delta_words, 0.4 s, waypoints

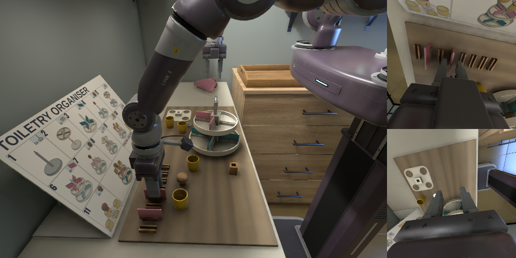R 82 240 834, 0 100 0, 100 0 -4, 42. L -108 396 351, 0 100 0, 4 0 100, 24. Base. Camera 449, -1 52 85, 100 2 0

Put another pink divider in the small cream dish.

R right 0 tipaway 0 L down 9 tipaway 0 B500500500
